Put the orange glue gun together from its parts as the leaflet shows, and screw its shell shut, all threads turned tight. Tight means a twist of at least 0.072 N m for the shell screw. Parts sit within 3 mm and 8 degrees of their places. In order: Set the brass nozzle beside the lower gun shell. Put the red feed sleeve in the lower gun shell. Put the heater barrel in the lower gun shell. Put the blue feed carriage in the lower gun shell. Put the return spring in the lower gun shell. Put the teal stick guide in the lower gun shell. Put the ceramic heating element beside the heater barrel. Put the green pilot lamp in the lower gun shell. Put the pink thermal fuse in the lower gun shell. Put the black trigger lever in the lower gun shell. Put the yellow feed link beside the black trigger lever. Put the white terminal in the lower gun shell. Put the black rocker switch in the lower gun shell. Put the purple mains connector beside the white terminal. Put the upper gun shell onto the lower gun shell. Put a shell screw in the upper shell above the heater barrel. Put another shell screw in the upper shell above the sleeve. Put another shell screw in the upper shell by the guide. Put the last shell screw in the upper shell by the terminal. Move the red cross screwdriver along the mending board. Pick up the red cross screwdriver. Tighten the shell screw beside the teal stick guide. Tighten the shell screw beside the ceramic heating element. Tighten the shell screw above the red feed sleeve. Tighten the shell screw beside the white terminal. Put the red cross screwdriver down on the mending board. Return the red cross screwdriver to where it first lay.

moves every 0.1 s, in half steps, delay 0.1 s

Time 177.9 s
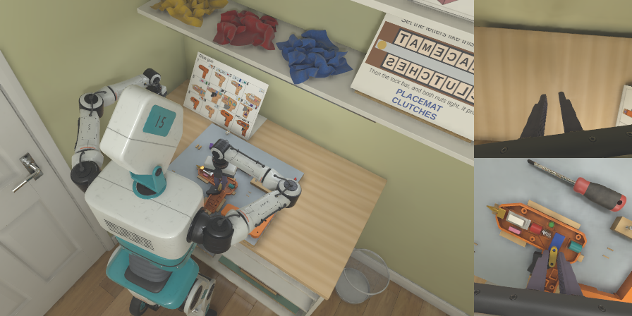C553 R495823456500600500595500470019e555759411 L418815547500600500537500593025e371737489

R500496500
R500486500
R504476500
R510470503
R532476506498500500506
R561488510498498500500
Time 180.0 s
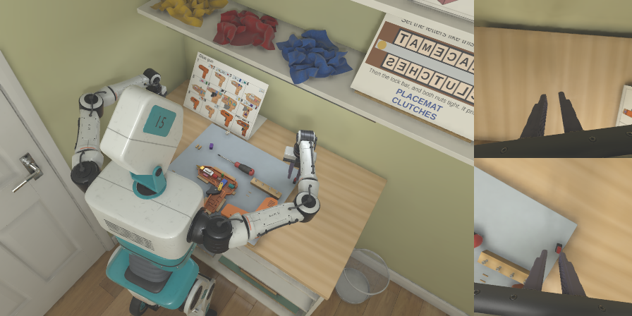C553 R579817468499600500597501476025e567752394 L418815547500600500537500593025e371737489

R506500503500498498500
hold
hold
R498502502500510500500
R498506504500518500500
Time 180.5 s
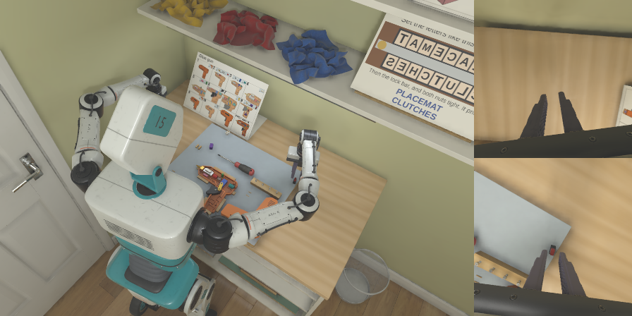C553 R580817468500600500597500476025e566752394 L418815547500600500537500593025e371737489

R498520504500516500500
R500532504500510500500
R500532502e498504502
R500524500e500500500
R500512500e500500500
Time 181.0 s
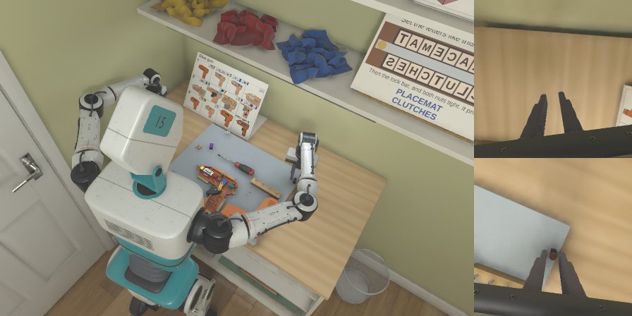C553 R579823469500600500594500466025e566753395 L418815547500600500537500593025e371737489

Re500502500
hold
R500500500500500498482
hold
hold
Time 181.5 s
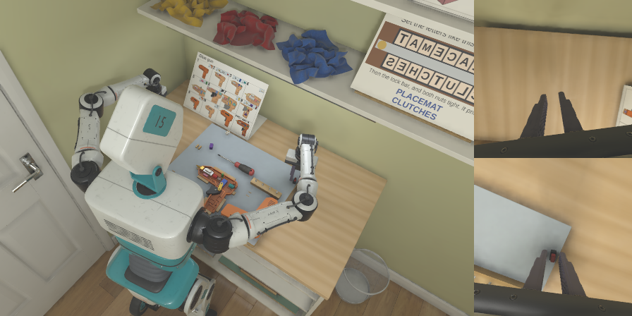C553 R579824469501600500594499466023e566753395 L418815547500600500537500593025e371737489

hold
hold
hold
R500488502500500502497 L498500500500496500503
R502474502 L498500502500486500500
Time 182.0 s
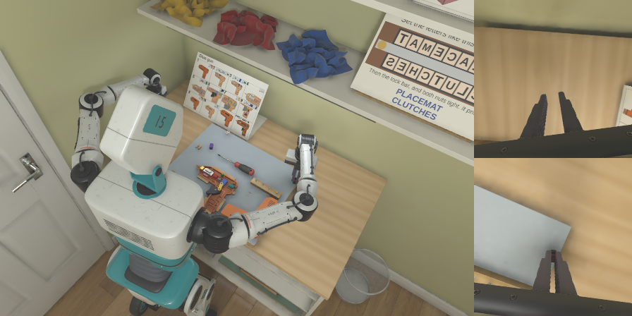C553 R580823469500600500594500466008e566753395 L417815547500600500536500593025e371737489

R501454504 L496500503500464500500
R504440502 L494500503498442500500e502492498
R502448502 L491500505500428500500
R500468500 L491498507500420500500
R500486500 L489500507500416500500
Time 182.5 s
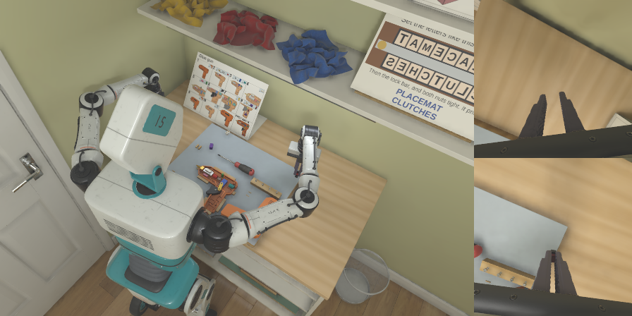C553 R580811470500600500594500466008e566748396 L416815548500600500483500598028e371736489

L489502507500414500500
R500500500 L489500507500414500500
L491500507500416500500
L491500507500424500500
L493504505500434500500
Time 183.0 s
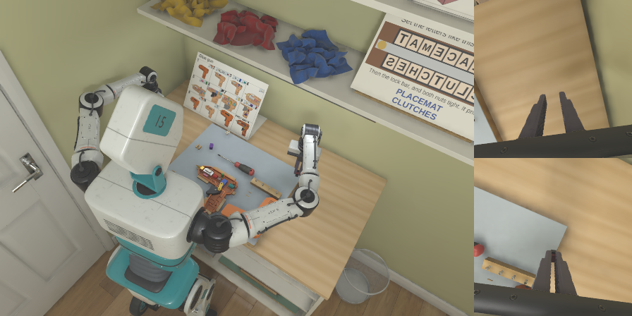C553 R580810470500600500594500466008e566748396 L413815550500600500418501558028e371736489

L496510503500454500500
L496512501500476502500
L498508500
L500502500500498500500
hold
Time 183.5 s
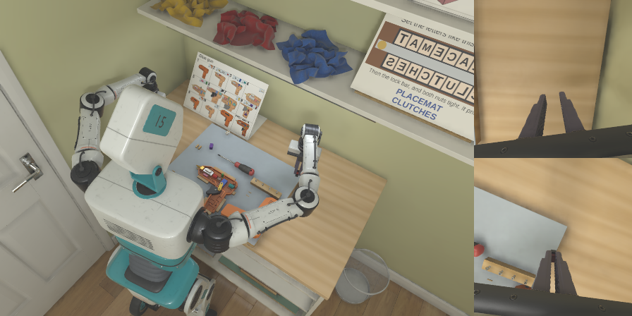C553 R580810470500600500594500466008e566748396 L412817551500600499407500538028e371737489

hold
B500500496
B500500486
B500500472
R502500496 L504500500 B500500459
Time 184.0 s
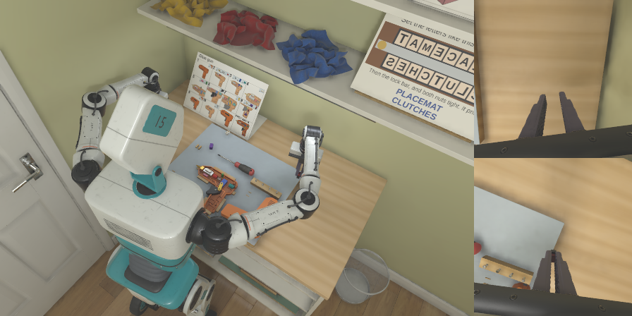C553 R584810464500600500593500462008e567748391 L419817552500600499409501541028e376737492

B500500447
R502500498 L504500499 B500500437
R500500498 B500500431
R500500498 L502500500502502500500 B500500428
B500500427
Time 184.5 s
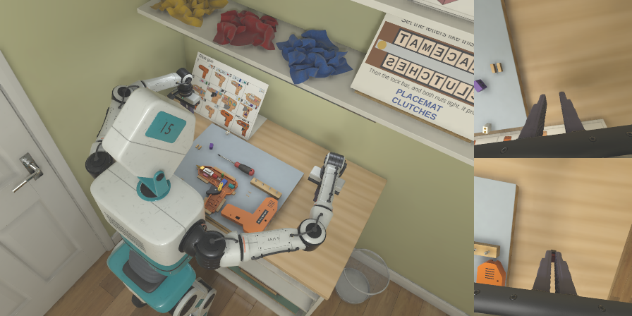C553 R600810425500600500581500442008e566748359 L462817550500600500422500562028e405737502

R500500500 B500500430
B500500437
B500500446
L498500500 B500500457
R500500502 L498500502 B500500470
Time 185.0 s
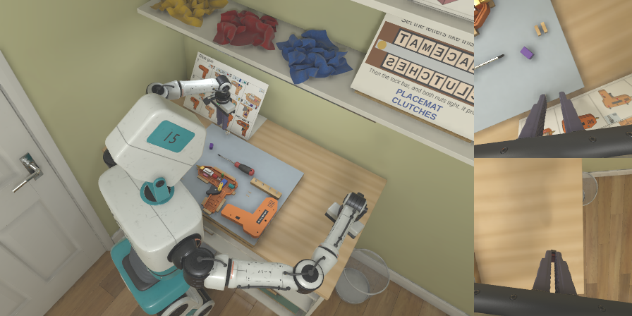C553 R607810387500600500566500425008e559748330 L500817540500600500438500578028e434737506

R500500504 L498500502 B500500485
R499500506 L496500501500498500500
hold
hold
hold
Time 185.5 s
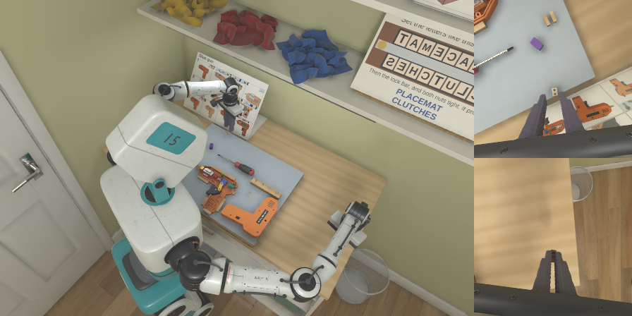C553 R607810384500600500564500423008e558748328 L503817539500600500439500579028e437736506

hold
hold
L500502500500500500497
L496508503500498500497
L491518505500498500497
L491532505
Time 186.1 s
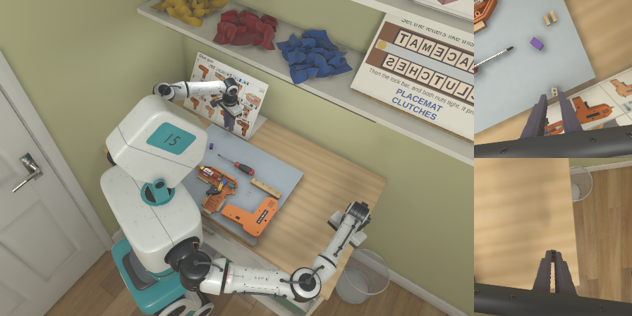C553 R607810384500600500564500423008e558748327 L502818539500600500438500579025e436737506

L496542501
L500538500
L502524500
L500510500
L500502500
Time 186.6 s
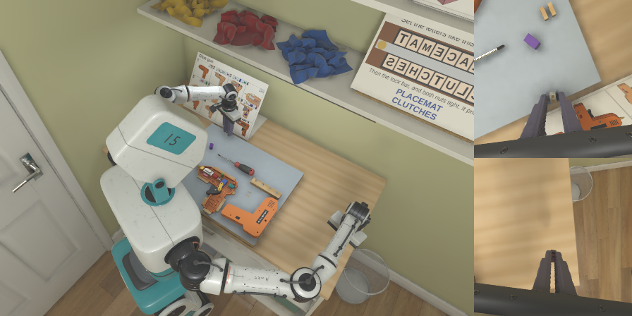C553 R607810384500600500564500423008e558748327 L502826539500600500439500579025e437741507

hold
L500500502500500500484
hold
L500500500
hold
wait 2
